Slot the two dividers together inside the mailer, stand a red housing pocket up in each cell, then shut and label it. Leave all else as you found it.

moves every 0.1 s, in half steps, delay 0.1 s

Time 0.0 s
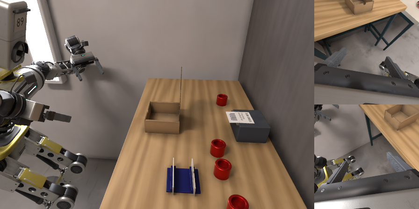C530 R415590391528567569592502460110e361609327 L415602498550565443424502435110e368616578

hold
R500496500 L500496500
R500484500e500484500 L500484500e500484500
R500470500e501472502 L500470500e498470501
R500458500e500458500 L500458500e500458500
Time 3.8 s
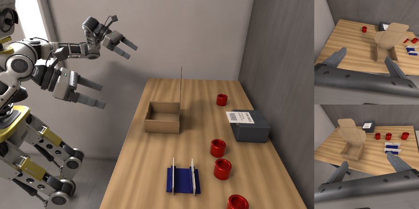C530 R458573388584551518522498402110e377585333 L472569487584552487483503401110e405583547

R534482482503536500500 L503500500499496498500
R525484484501530502500 L500500500
R516488488501520502500
R507494492500510500500
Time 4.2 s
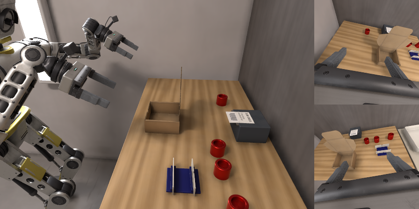C530 R465569385586552498498499400110e388586339 L473569487585551490486503401110e405583547

R503498498500504500500
hold
R500500500
hold
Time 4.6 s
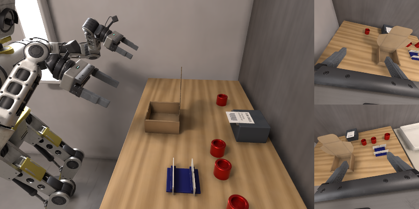C530 R466569384585552495495500400110e389586340 L473569487585551490486503401110e405583547

L500496507
L505494516
L507490530497498500500
L507490537496498501500
L507494532496500501500
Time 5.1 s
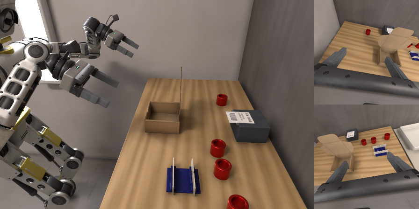C530 R466569384585552495495500400110e389586340 L474567491585551490487502401110e403583550

L505498524
L503500510
hold
hold
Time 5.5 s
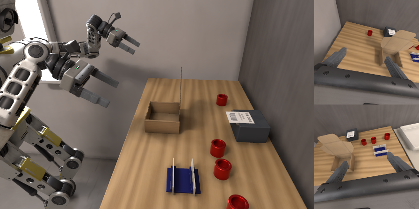C530 R466569384585552495495500400110e389586340 L474567495585551489487500401110e402583552

hold
hold
B506500498
B518500493
B531500488
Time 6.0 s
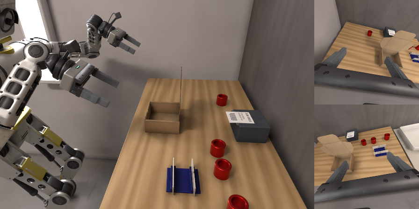C530 R467568383586551495494500400110e391586339 L477566494585551488486500401110e406583552

B542499484
B551499481
B558499479
L503502500498500501500 B562499477
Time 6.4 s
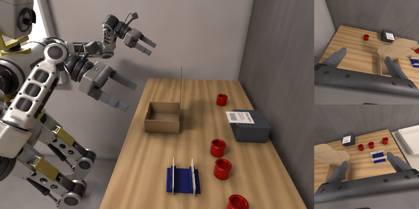C530 R485569376585552490488500401110e405586337 L501567487584551484481501402110e432583548

L502500499 B564499476
R499500498 B563498476
B559498478
B553499480
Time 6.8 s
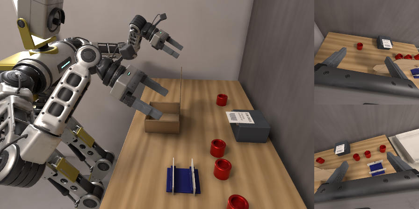C530 R507569366584552484481500402110e424586332 L531567475583551477474500404110e466583541

B545500483
L498500504 B536500486
B524500491
R498498501 L497498500 B511500495
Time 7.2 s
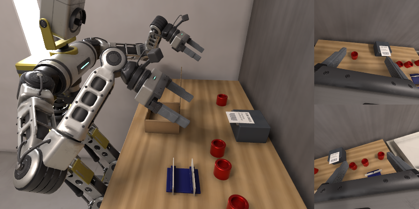C530 R519569359583552480477500403110e435586329 L548567467582552474470500405110e486583536

hold
hold
R500500500
hold
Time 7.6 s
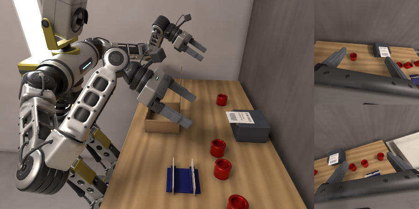C530 R519569359583552480477500403110e435586329 L548567467582551473469500405110e486583535

hold
hold
R503506500498492501500 L511512502501498504460
R503514500496484505460 L524526502502498509460
R506522501494476509460 L541550502505496516460
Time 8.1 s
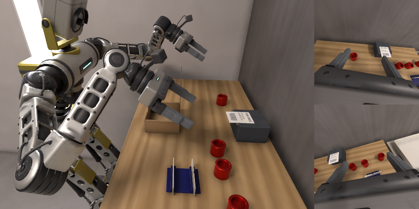C530 R519570359583553484483498402108e434586328 L550569467580554474470499405070e487584535

R508526501493470510460 L555570504507494522460
R508530501493468510460 L561582505507494527460
R507532500493466510462 L561586505507492527484
R506530501493466510500 L558588504507492527500
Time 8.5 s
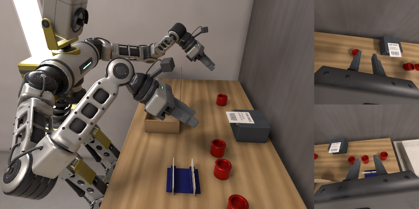C530 R521577359581559501507492401030e428586326 L563586468570569481475499403024e489585528

R506530501493466510500 L555590504507492527500
R506532501493466510500 L551588505506492525500
R506532501493466510500 L546584505505494524500
R504532502491466512500 L535564504504496519500
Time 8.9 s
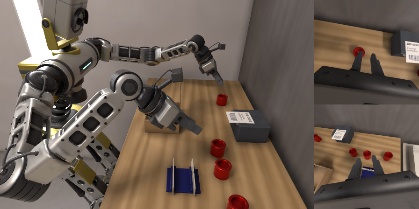C530 R522583359573566517532488406030e427587326 L574606469555583488480499402024e492585518

R504532502491466512500 L521540502504496512500
R503530500493466510500 L510516500
R501532502493466510500
R503532500491468512500
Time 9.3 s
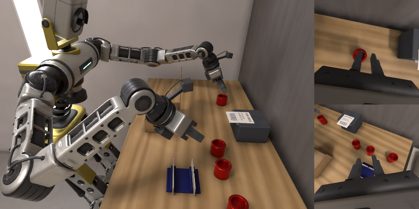C530 R523590360561573530556487418030e430588327 L577611469551586491482500402024e492584514

R502530499491468512500
R502532499491466512500
R502532499493466510500
R502532499493466510500
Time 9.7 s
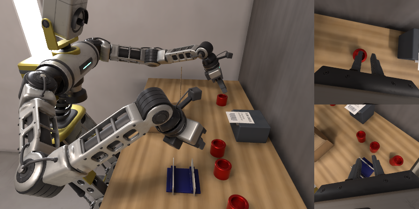C530 R523597359546580539576488436030e436589330 L577611469551586491482500402024e492584514

R502530499491466512500
R500530500491468512500
R499530498491468512500 L500502500
R499532496491466512500
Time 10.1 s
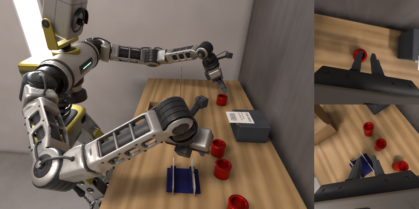C530 R523604359528585544590492458030e443588333 L577611469551586491482500402024e492584514

R500532497493466510500
R500532497492468509500
R499530496492468509500
R499524496492474509500
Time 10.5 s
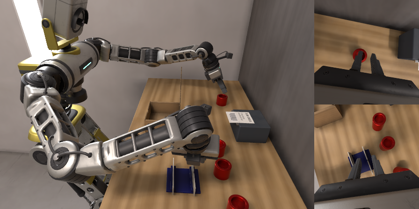C530 R523611358511589544598497482030e450586338 L577611469551586491482500402024e492584514

R500518497495482506500
R502508499498490504500
hold
hold
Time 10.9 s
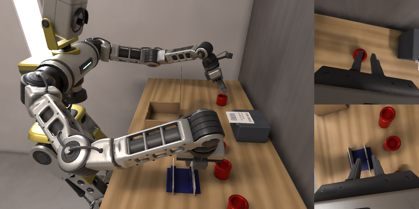C530 R523613358503590542600500491030e453585340 L577611469551586491482500402024e492584514

hold
R500514500
R499528498
R497542500
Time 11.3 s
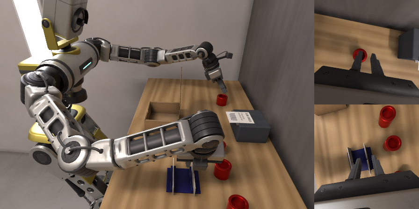C530 R523616358503591542600500491030e453587340 L577611469551586491482500402024e492584514

R497548500
R499542498
R500528497
R500514500
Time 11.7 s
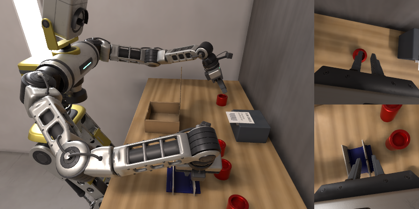C530 R523624358503590542600500491030e451590340 L577611469551586491482500402024e492584514

hold
R500500500
R500500500500498500470
hold
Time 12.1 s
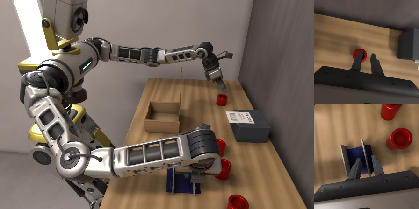C530 R523625358503591542600500492021e451590340 L577611469551586491482500402024e492584514

hold
hold
hold
hold
R500486500
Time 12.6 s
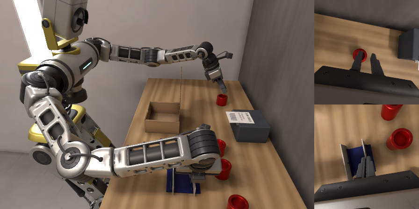C530 R523625358503590542600500492002e451590340 L577611469551586491482500402024e492584514

R500472503
R495456514
R490448530500502500500
R478448554e488488487
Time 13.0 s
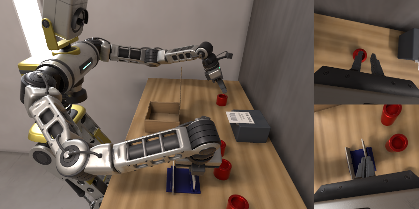C530 R522616361504591542600500491002e451588339 L577611469551586491482500402024e492584514

R466456575e484492485
R459466585e486504491
R456474588501502502500
R455482591
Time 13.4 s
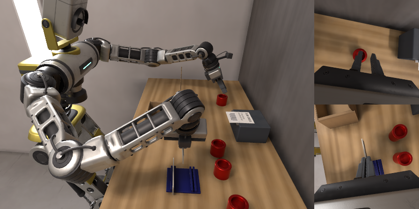C530 R514608378504591542600500490002e448588337 L577611469551586491482500402024e492584514

R458484594
R462486596
R466488598500502500500
R473488597
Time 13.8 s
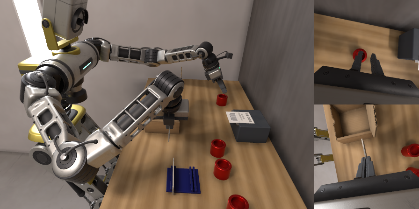C530 R505605399505591541599500489002e451590339 L577611469551586491482500402024e492584514

R480490600503502500500
R488494601
R494498602
R500508597500502500500
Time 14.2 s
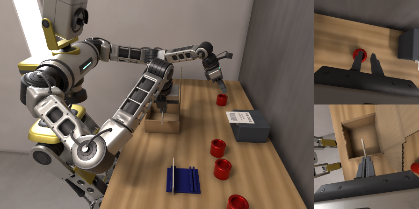C530 R502604421505591542599500488002e460590349 L577611469551586491482500402024e492584514

R506516588
R508520564
R504518539
R502510516
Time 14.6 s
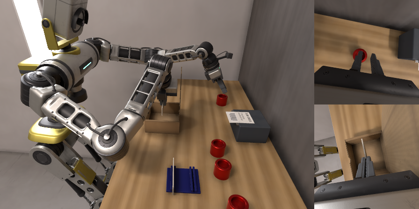C530 R503608435505591542599500487002e466592358 L577611469551586491482500402024e492584514

hold
R500500500
hold
R500502500
R502512499
R502526499
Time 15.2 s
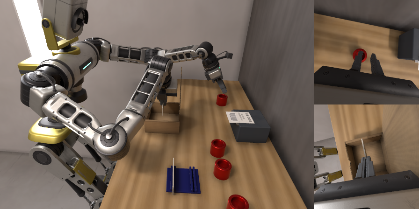C530 R503608436505591542599500487002e466593359 L577611469551586491482500402024e492584514

R502542499
R500554500
R499556498
R499552498
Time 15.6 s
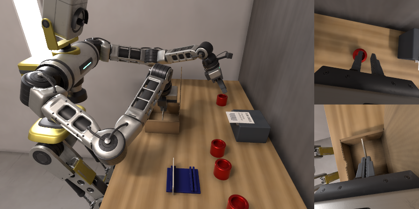C530 R504618436505591542599500487002e463598357 L577611469551586491482500402024e492584514

R500540500
R500526500
R500512500
R500504500500500500516
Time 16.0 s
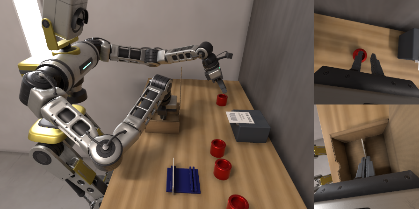C530 R503626436505591542599500487002e462600357 L577611469551586491482500402024e492584514

hold
hold
hold
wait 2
R500484500
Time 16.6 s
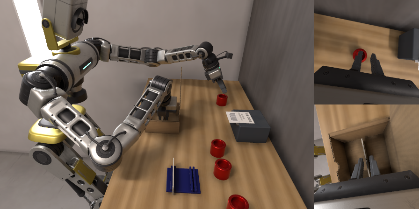C530 R503626436505591542599500487018e461600357 L577611469551586491482500402024e492584514

R502466499
R498446494
R495434484500500500512
R490440453
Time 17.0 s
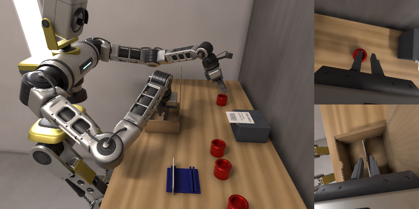C530 R503617435505591542599500487018e464595356 L577611469551586491482500402024e492584514

R484460422
R487478402
R495490399
R505498399
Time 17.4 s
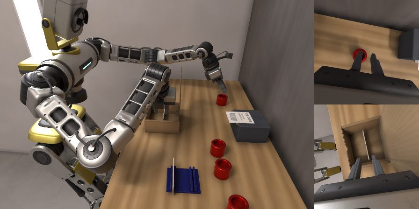C530 R501609417506590542599500487030e455592344 L577611469551586491482500402024e492584514

R512504399498498501500
R518506400
R520508400
R518508400500498500500
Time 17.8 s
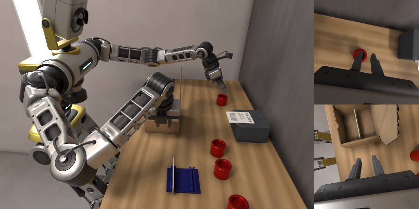C530 R504610396505591542599500488030e445590335 L577611469551586491482500402024e492584514

R518508400
R515506399500498500500
R512506399
R507506402499498498500
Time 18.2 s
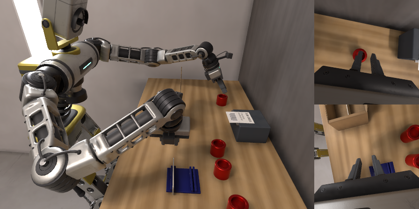C530 R507611374504590543599500490030e439588331 L577611469551586491482500402024e492584514

R503508410497496500500
R502508432
R501506457
R500504480
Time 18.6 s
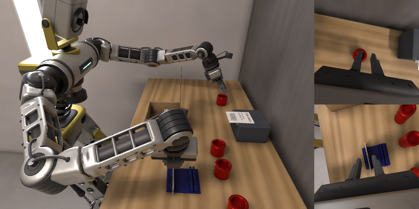C530 R508613357503591542600500492030e437586330 L577611469551586491482500402024e492584514

R501502494500500500500
hold
hold
hold
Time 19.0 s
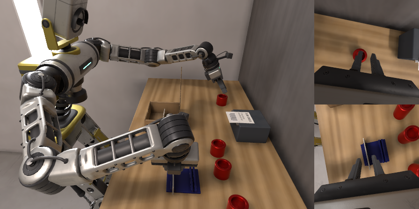C530 R508613355503591542600500492030e437586330 L577611469551586491482500402024e492584514

hold
R500512500
R500528500
R500542500
R500550500
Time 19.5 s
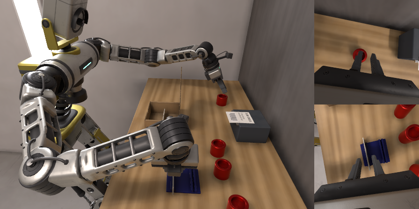C530 R508617355503591542600500492030e436588330 L577611469551586491482500402024e492584514

R500542500
R500528500
R500514500
hold
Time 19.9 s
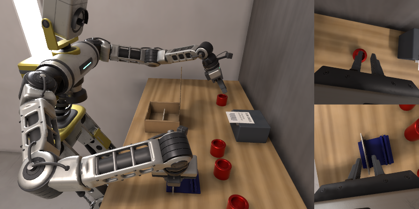C530 R508625355503591542600500492030e435590330 L577611469551586491482500402024e492584514

hold
R500498500500500500470
hold
hold
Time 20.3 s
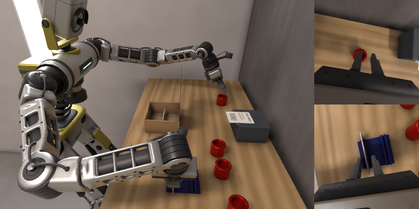C530 R508625355503591542600500492003e435590330 L577611469551586491482500402024e492584514

R500500500
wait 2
R500486500
R500470503500502500500
R504450512500512500500
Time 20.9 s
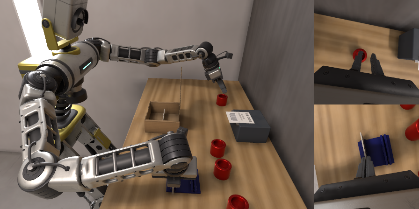C530 R508623355503591542600500491002e435589329 L577611469551586491482500402024e492584514

R505440524500524500500
R500440540500532500500
R491450554500536500500
R483460560500538500500
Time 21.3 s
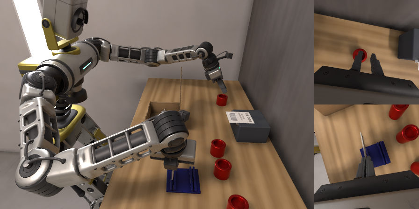C530 R508611362511591540596500473002e434586328 L577611469551586491482500402024e492584514

R477472562503538500500
R472480563503538500500
R472484563501538502500e490506497
R472488563500538500500
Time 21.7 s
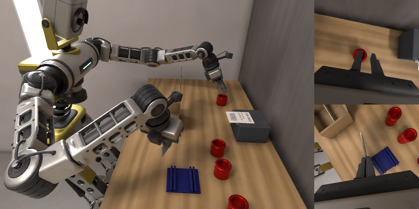C530 R503605375523591536585500447002e431585327 L577611469551586491482500402024e492584514

R472494566500538500500 L500500500
R474496566501538502500
R477496569501536502500
R480500570501538502500
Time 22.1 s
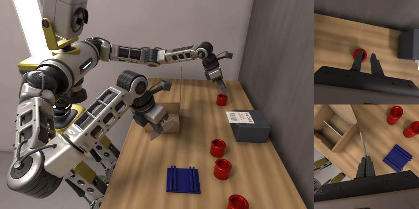C530 R497604390532591528566500425002e436586329 L577611469551586491482500402024e492584514

R482500570502538499500
R488502574500538500500
R492502576501538502500e579496553
R497504577501538502500e579476556
